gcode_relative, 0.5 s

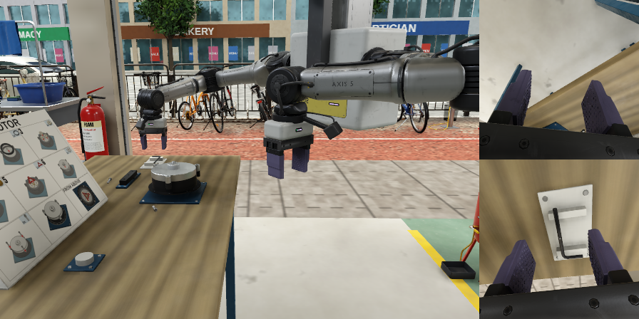R 444 -492 79, 0 0 -100, 84 -54 0, 62. L 407 234 169, 0 0 -100, 100 9 0, 60. Base. Camera 886 799 399, -52 -81 -27, -84 54 -1

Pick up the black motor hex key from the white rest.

T1 G91 G1 X6.0 Y10.1 Z-19.9 A0.0 B0.0 C-1.5 S22.3
